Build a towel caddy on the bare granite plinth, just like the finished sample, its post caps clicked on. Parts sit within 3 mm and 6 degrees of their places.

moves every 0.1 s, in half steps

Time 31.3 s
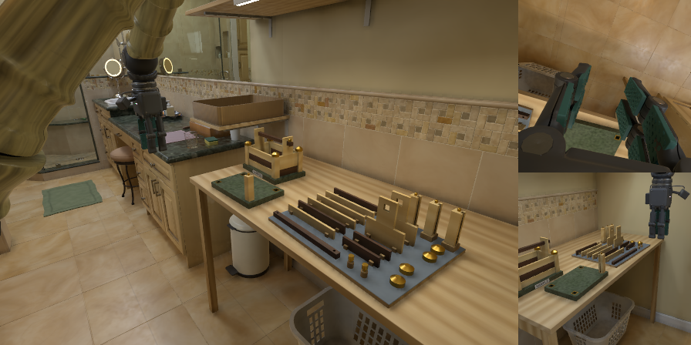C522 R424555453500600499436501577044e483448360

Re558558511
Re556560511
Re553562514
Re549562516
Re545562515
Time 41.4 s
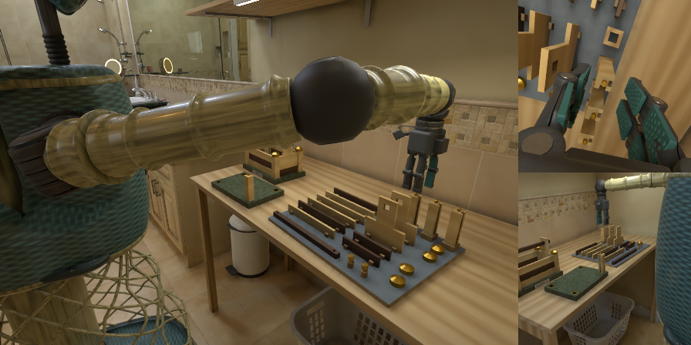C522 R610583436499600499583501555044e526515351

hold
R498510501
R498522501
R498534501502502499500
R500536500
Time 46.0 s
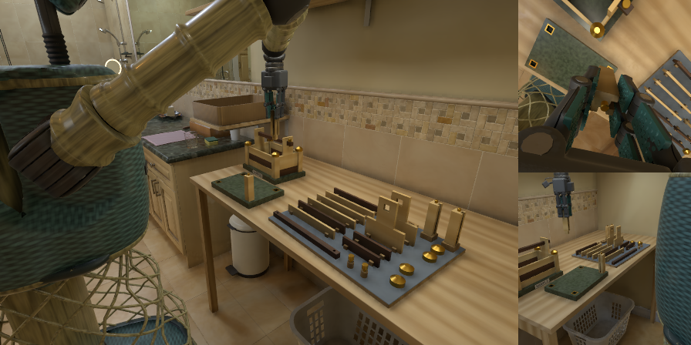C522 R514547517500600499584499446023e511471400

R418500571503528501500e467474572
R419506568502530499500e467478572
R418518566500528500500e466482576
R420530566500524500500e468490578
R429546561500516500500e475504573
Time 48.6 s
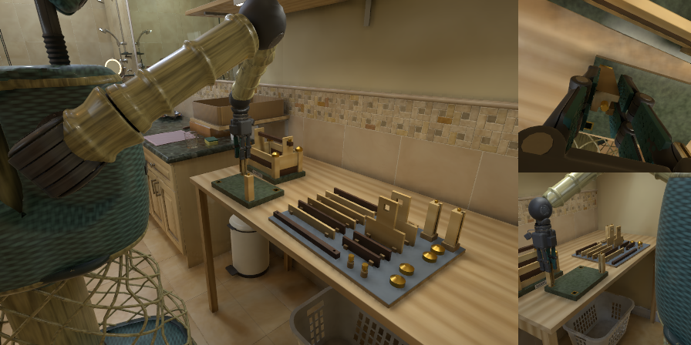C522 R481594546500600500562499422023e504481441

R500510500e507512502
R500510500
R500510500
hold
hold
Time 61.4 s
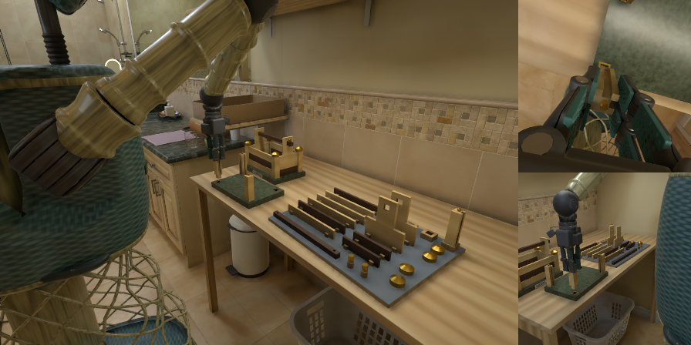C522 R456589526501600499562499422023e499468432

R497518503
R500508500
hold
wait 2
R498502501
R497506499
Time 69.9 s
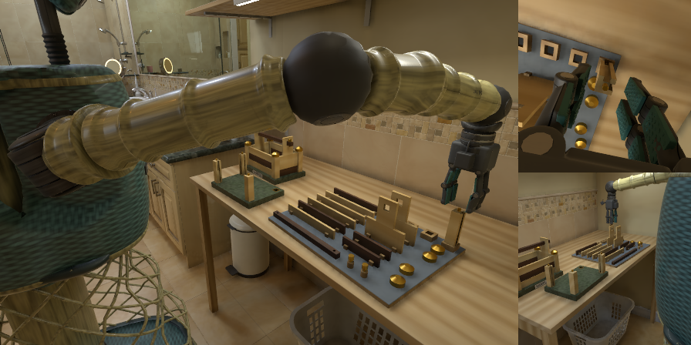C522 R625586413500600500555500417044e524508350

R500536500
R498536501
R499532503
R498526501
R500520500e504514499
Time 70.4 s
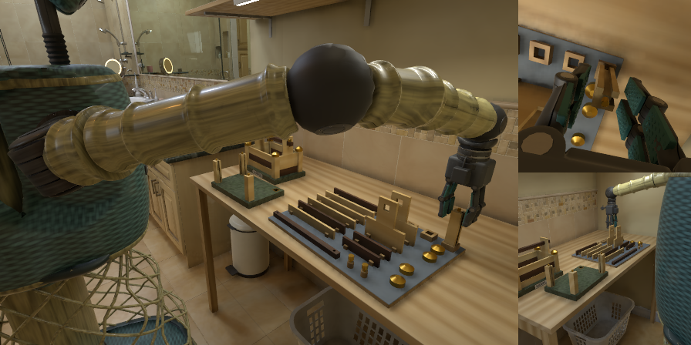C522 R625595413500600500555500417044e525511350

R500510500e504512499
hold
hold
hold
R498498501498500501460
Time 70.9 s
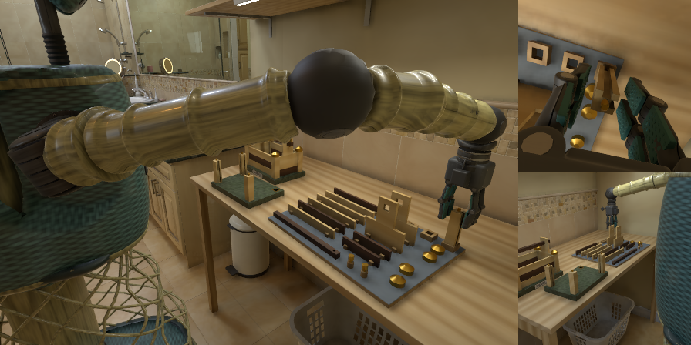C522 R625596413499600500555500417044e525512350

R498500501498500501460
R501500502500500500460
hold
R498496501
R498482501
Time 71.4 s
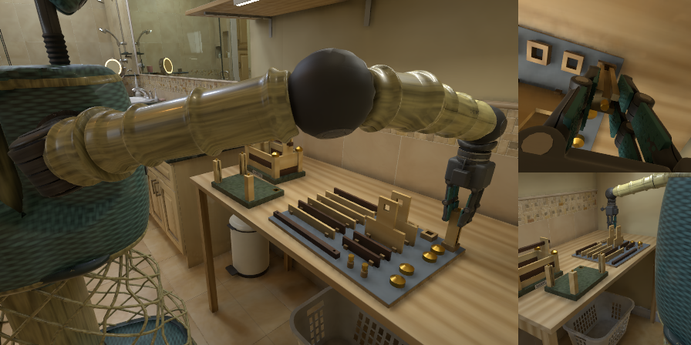C522 R625595413499600499555500417023e525512350

R498464501
R499442503
R499428503e492472501
R497408503e489466499
R490398508e485458501
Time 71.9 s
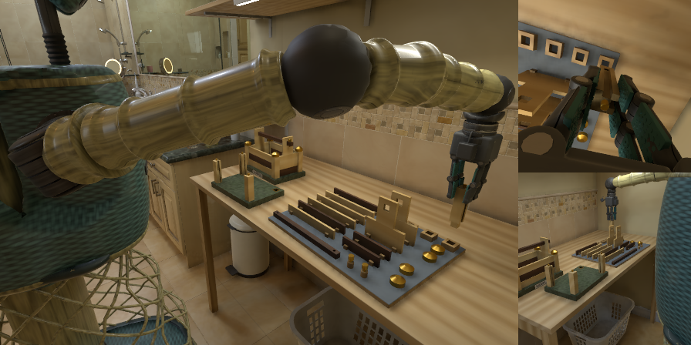C522 R625577413500600500555500417023e523505350

R475402521500492500500e485454499
R461418534500482500500e484460495
R457444535500472500500e487470492
R457464535500466500500e489478491
R457478535500462500500e491482492
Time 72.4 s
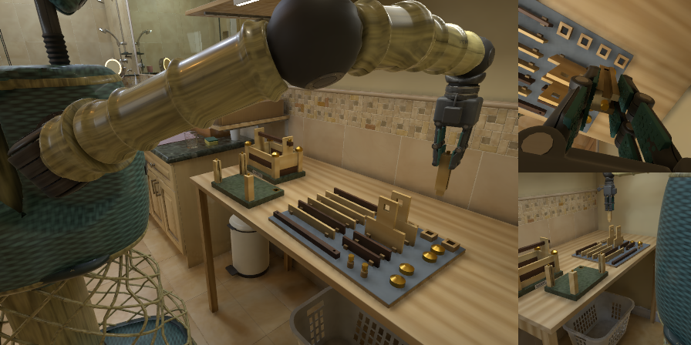C522 R615560422500600500573499431023e519495348

R457484535501460502500e493490492
R457486535501462502500e496494493
R457490535500462500500e496494493
R456494533500462500500e496496493
R458494533500462500500e496496495
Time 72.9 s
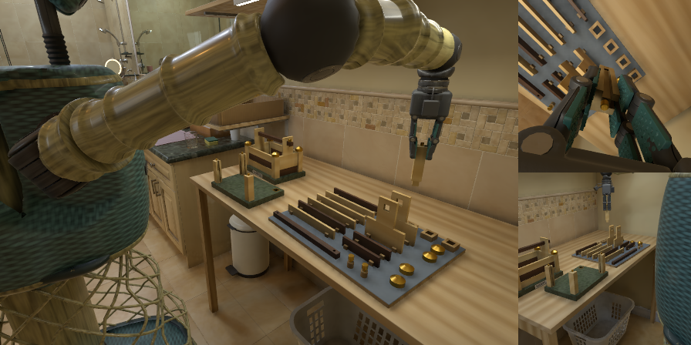C522 R604557430500600499591500458023e517493346

R459496534500462500500e497496497
R457498537500462500500e499498498
R457500535501462502500
R457502535501462502500
R457504535500462500500
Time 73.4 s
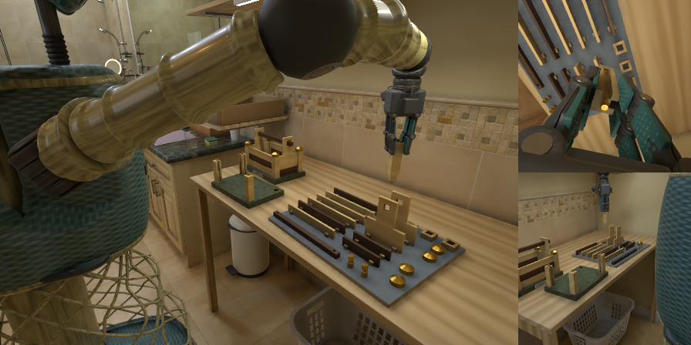C522 R593557439500600500600500493023e517492346

R457504535500462500500
R457504535500462500500e503506501
R459506534500462500500
R458508533501462502500
R457506535501462502500
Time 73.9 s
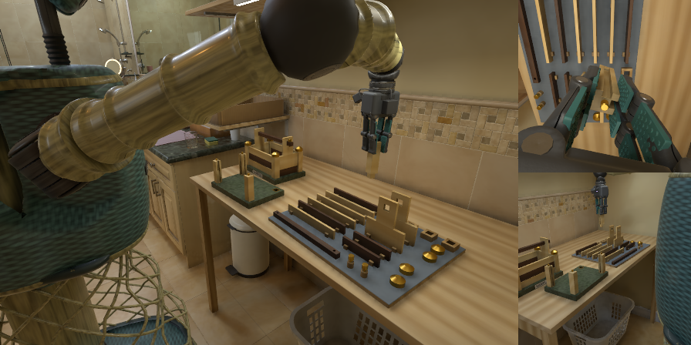C522 R581559449500600500594500533023e517492346

R457506535500462500500
R457508535500462500500e506508506
R457510535500462500500e509514508
R458512533501462502500e508508510
R458512533501462502500e506504511
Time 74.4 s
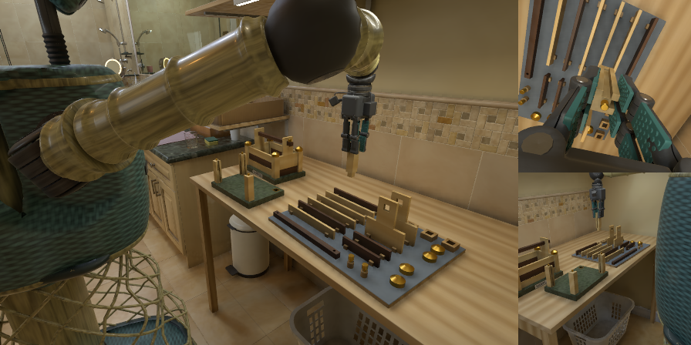C522 R569562458500600500577501564023e519494349

R459510534500462500500e506506513
R457512535500462500500
R459512534500462500500
R457514535500462500500
R457514535501462502500
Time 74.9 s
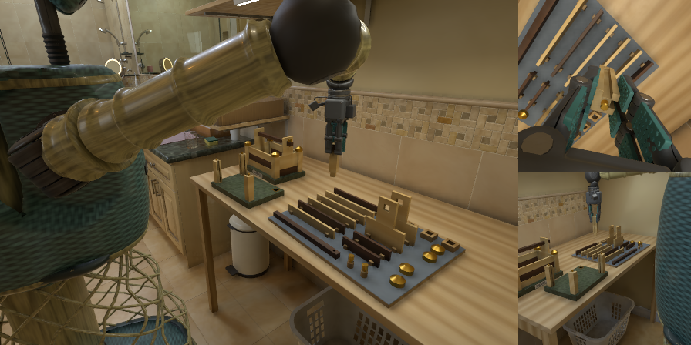C522 R558566468500600499549500587023e520494353

R456514533501462502500e510512518
R458514533500462500500e510514518
R459514534500462500500
R459516534500462500500
R459516534500462500500
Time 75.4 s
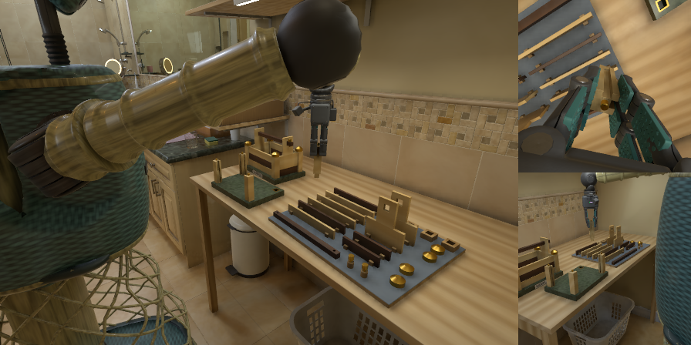C522 R548569476500600499518501598023e523497359

R456518533501462502500e510512524
R458516533501462502500e510514524
R459518534500462500500e509512527
R457518535500462500500e508510531
R459518534500464500500e508510531
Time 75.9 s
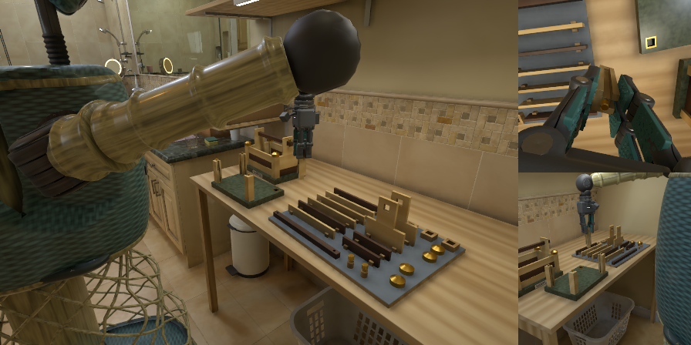C522 R535575486500600499479501598023e525499367

R459520534502462499500e508512531
R458522533500462500500e508514531
R458522533500462500500e509514533
R457522535500462500500e508514537
R454526538500466500500e507514542
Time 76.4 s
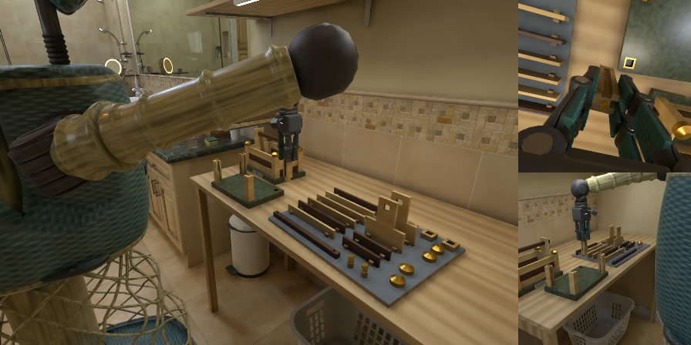C522 R524581496500600499446501584023e527503376

R450532539501472502500e507516546
R455534536501484502500e505514542
R463532529e504514539
R476530518e504514524
R490526508e504512511
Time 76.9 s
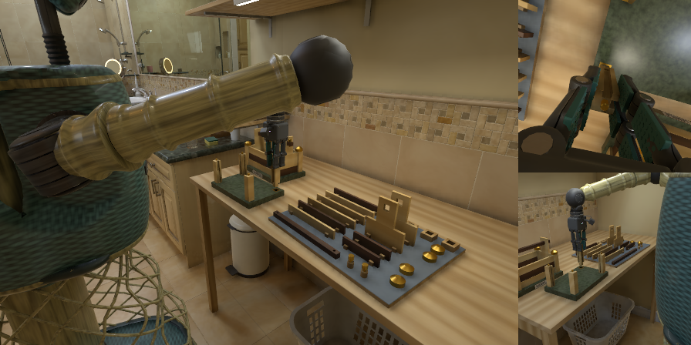C522 R514590503500600499438501578023e529506386

R498514501e503508501
hold
hold
hold
R500500500
R502504499
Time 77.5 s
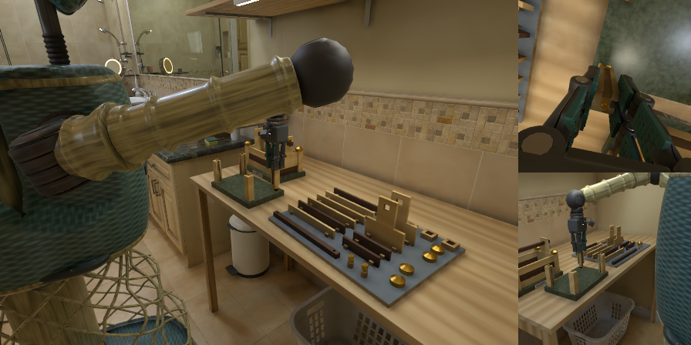C522 R514591503500600499438500578023e529507387

R504506501
R504508501
R502508499
R500510500
R498510501
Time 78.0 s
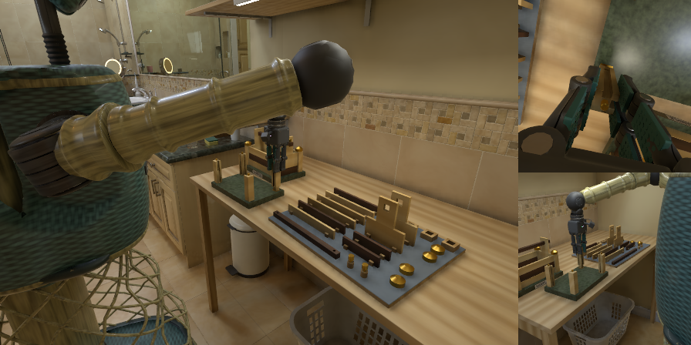C522 R515593503500600499438500578023e529508387

R498512501
R500512500
R500512500
R500510500
R500510500e503510501
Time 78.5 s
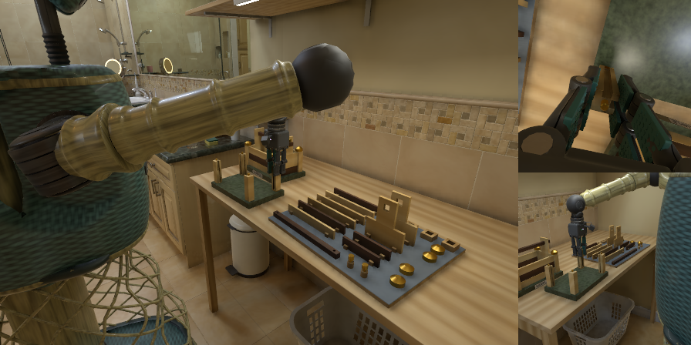C522 R515596503500600499438500578023e530510387

Re502508499
hold
hold
R500502500499500498511
hold
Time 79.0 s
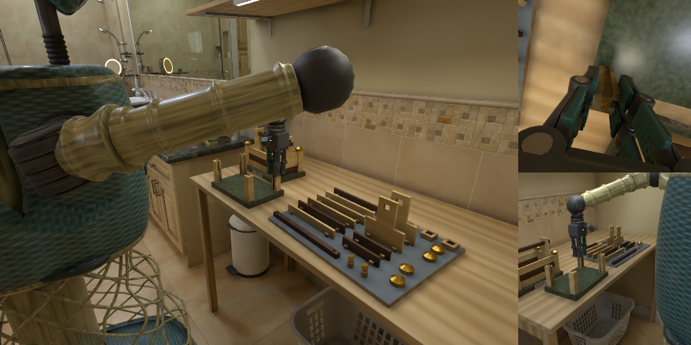C522 R515597503500600499438501578029e530510387

R498500501
hold
hold
R500488500
R500474500
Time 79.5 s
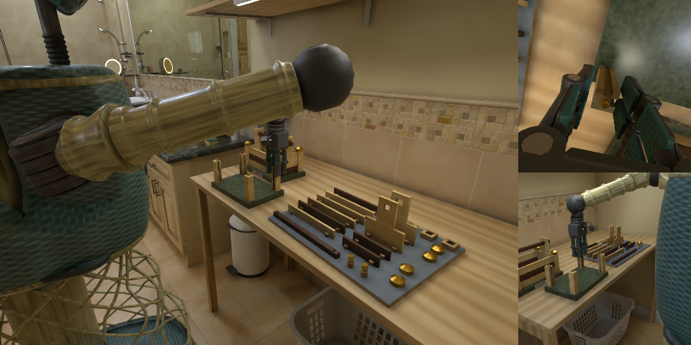C522 R515595503500600499438501578034e530510387

R500460500e496484493
R498452501e496484493
R502454493500502500500
R507462483500506500500
R510476474501516502500
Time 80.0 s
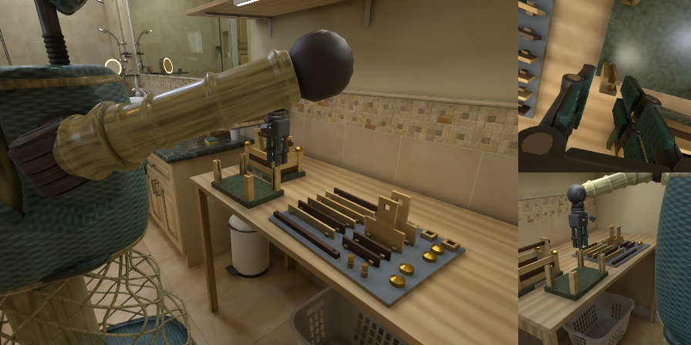C522 R516584501500600499440501580034e528504384

R514484466500528500500
R517492461500536500500e495492459
R516496459500536500500e497496457
R517498461500536500500e495494459
R515498462500536500500e494492462
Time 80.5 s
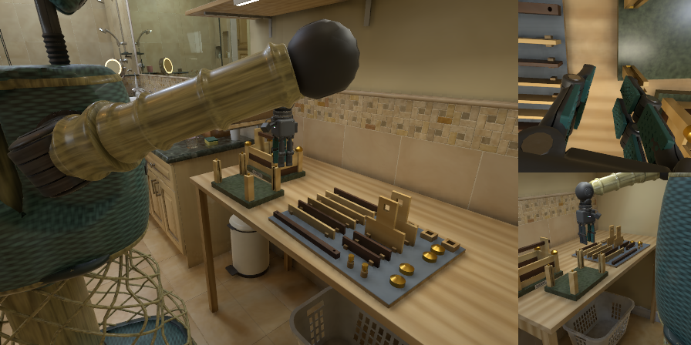C522 R520583490500600500469500595034e527502373

R515500462500536500500e493494460
R515502462500536500500e492494463
R516504459498536501500e493496465
R514504460498536501500e493496465
R515504462500536500500e492496463
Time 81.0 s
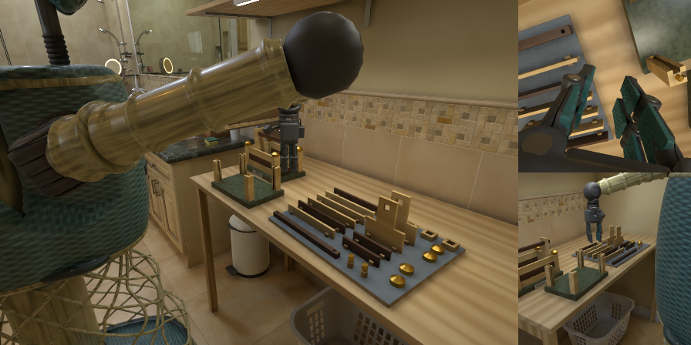C522 R524584479500600499503501600034e525500362

R515506462500536500500e492498463
R517506461500536500500e492500463
R515508462500536500500e491500465
R517510461499536498500e491500465
R515510462499536498500e491502467
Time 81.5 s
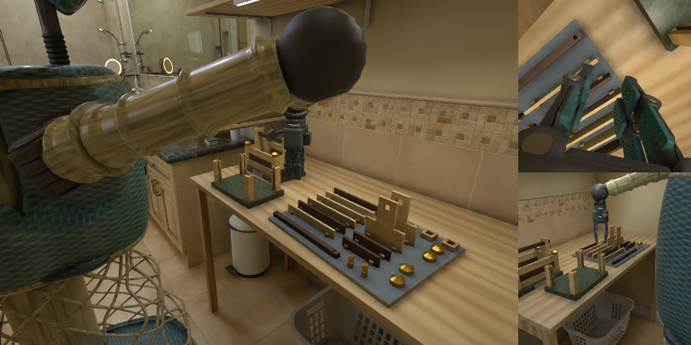C522 R529586469501600500536500593034e522500352

R517510461500536500500
R517512461498536501500
R515512462498536501500
R515514462500536500500
R515518462500534500500e491510465
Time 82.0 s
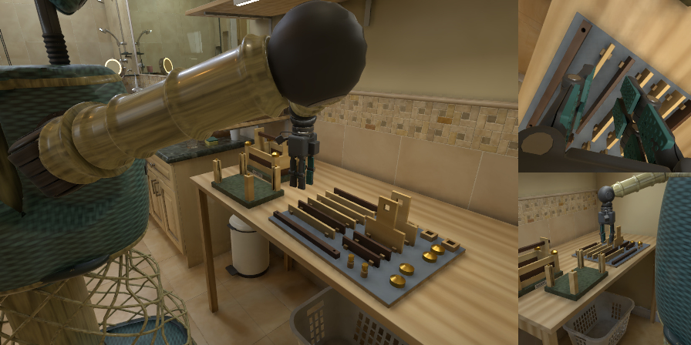C522 R533590458500600499566500575034e519500343

R515520462500534500500e491512467
R517526461500534500500e492514469
R517530461500534500500e492516469
R514540464498524501500e496520476
R512548471e500524481
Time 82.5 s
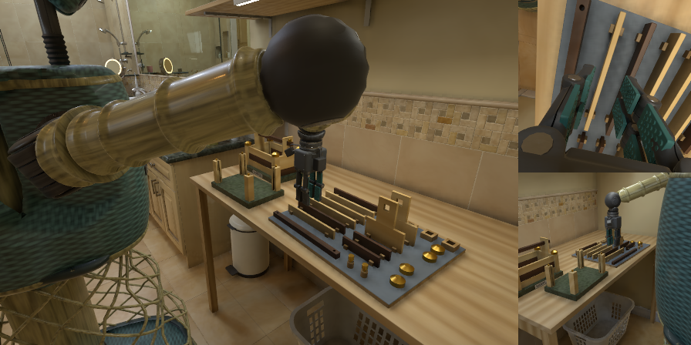C522 R537598447500600499583501555034e517505334

R509544482
R504534492
R499518498
R498508501
hold
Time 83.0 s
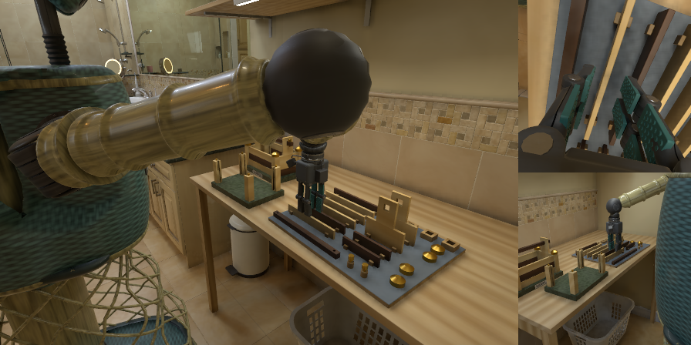C522 R538605446500600499583501555034e518508334

hold
R498510501
R498520501
R500530500
R500532500e507518502
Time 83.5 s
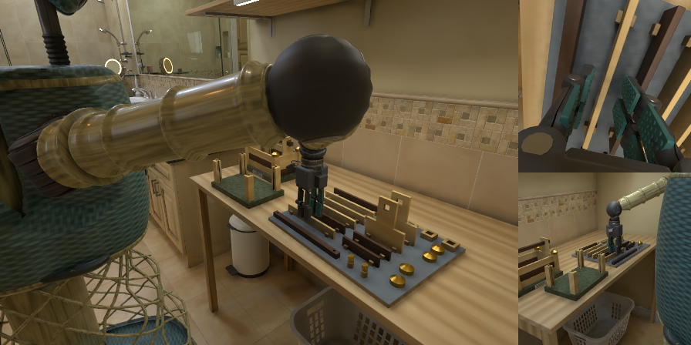C522 R538610445500600499583501555034e519509334

R500526500e506518500
R500520500
hold
R499502503
hold
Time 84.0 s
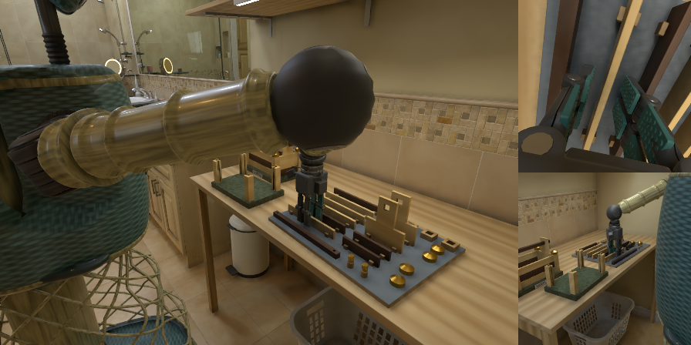C522 R538614445500600499583501555034e520512335

hold
R500498500500502500466
hold
hold
hold
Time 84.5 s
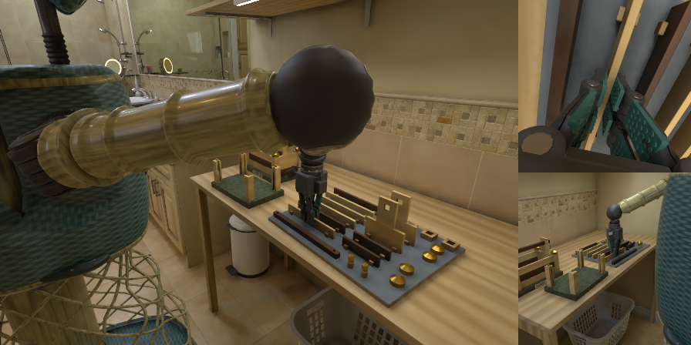C522 R538613445500600499584501555007e520512335

R500498500
R500484500
R499468503
R497446505e491480490
R493432511
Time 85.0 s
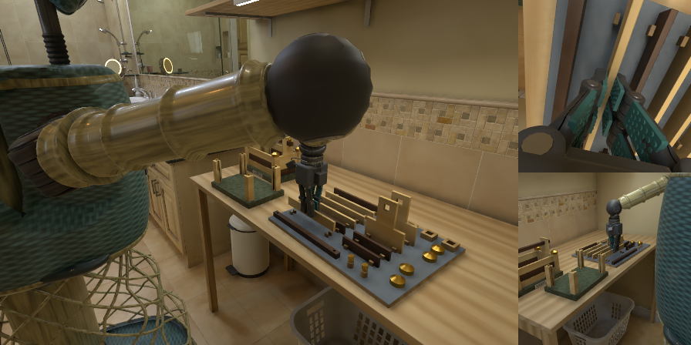C522 R538605446500600499584500555007e519509334

R485420526500498500500
R476416543e497456528
R468422563e505458547
R461436576500498500500e510462562
R458448583500496500500e511464574
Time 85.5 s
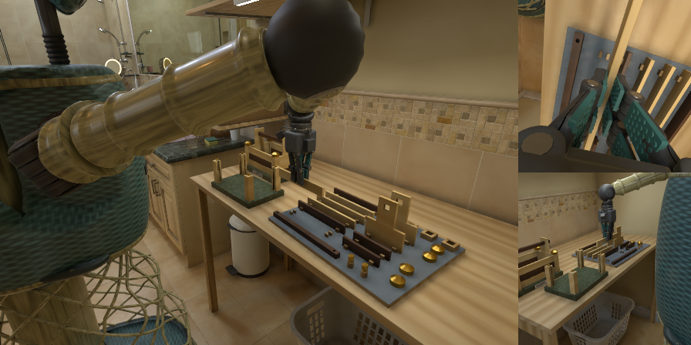C522 R530585461501600499583500556007e518498343

R455458588500496500500e511468580
R452468591e511470587
R451474594500496500500e511476591
R452482593e510482589
R452486593500496500500e507486594
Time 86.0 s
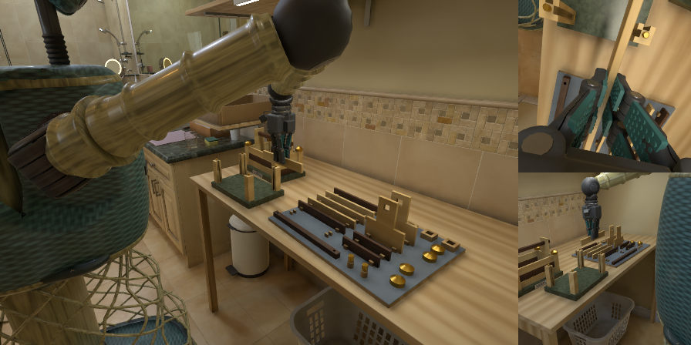C522 R517578486501600498581500559007e521490367

R451492594e504488596
R449496596502496499500e500490599
R451502596e498494597
R452506593503496501500e496500598
R455512588e494506592
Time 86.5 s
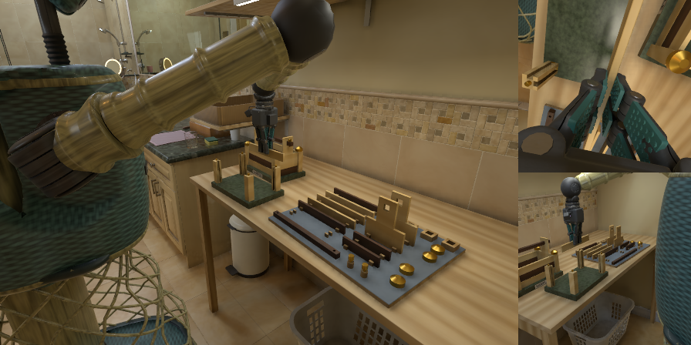C522 R505578509501600499579500561007e521488395

R458516579500498500500e492506585
R468520563e493510570
R477522545e497512549
R487524523
R496524508
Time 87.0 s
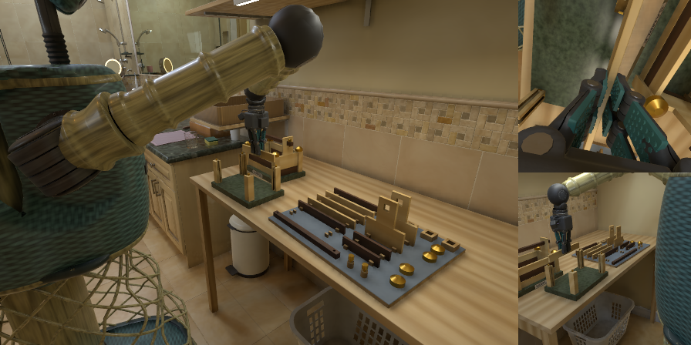C522 R498583524501600498579501562007e520491412

R500514500
hold
R500498500
hold
R500500500
R500504500500498500500
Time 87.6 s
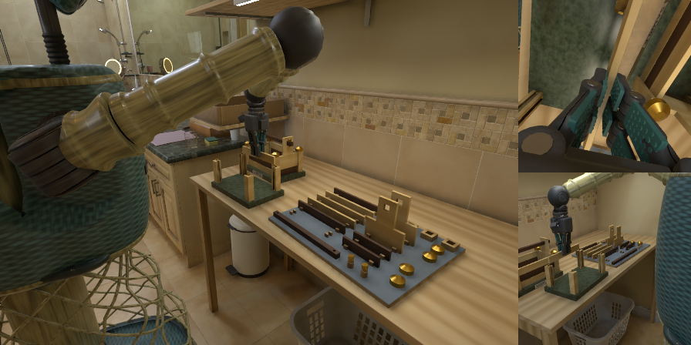C522 R498585525501600499578500562007e520491412

R500508500
R500510500
R500512500
R500512500
R500510500
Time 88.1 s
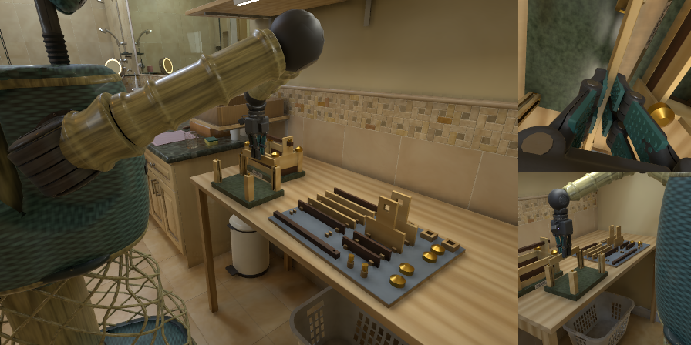C522 R498588525501600499578500563007e521493413

hold
R498502501
hold
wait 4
R502500499
hold
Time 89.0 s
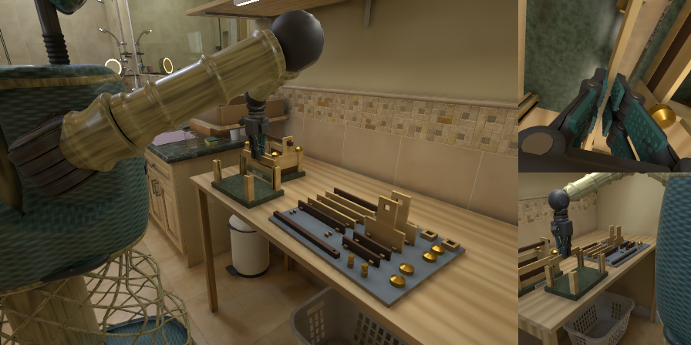C522 R498589525501600499578500563007e521493413

hold
hold
R498514501e504510499
R500528500e507520502
R500540500e508522506
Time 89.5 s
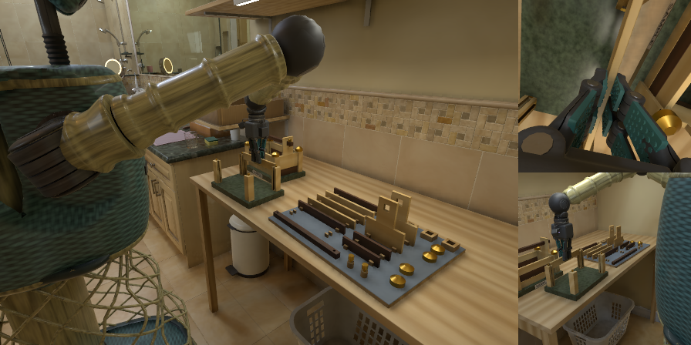C522 R498593525500600499578500563007e521495413

R500546500e507522508
R497548499e506522511
R497548499e506524511
R500546500e506522511
R500546500e506524511
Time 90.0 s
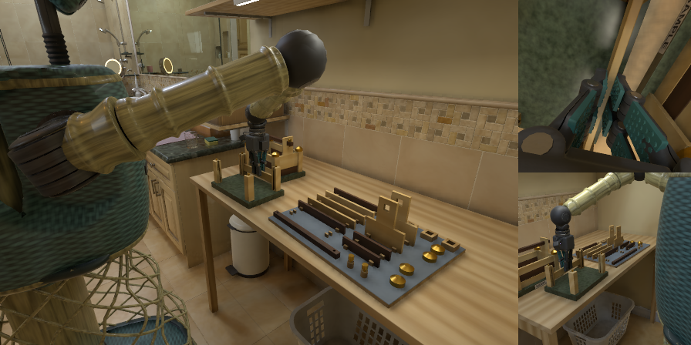C522 R498606524501600498578501563007e523501416

R498536501e504518507
R500526500e502516508
R500512500
R500504500
hold
hold
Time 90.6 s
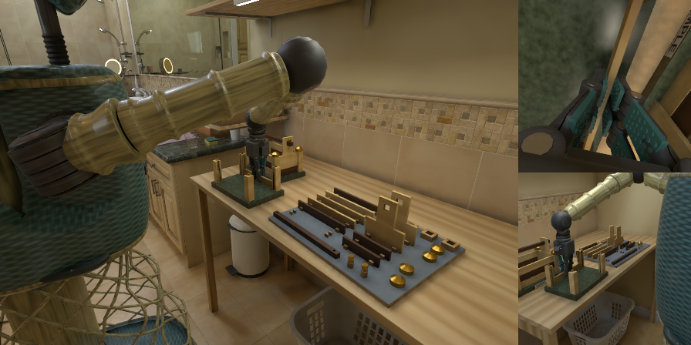C522 R498610525501600499578500563007e524505417

R500500500
hold
hold
hold
R500500500500500500523
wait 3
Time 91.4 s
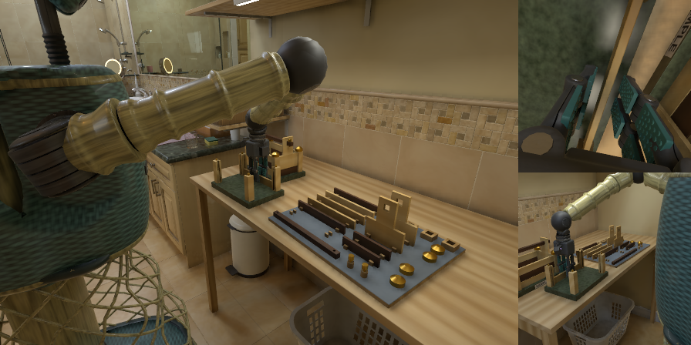C522 R498611525501600499578500563030e524505417

R500494500
R500480500
R500462500
R498444501e494472487
R498428501e493466483
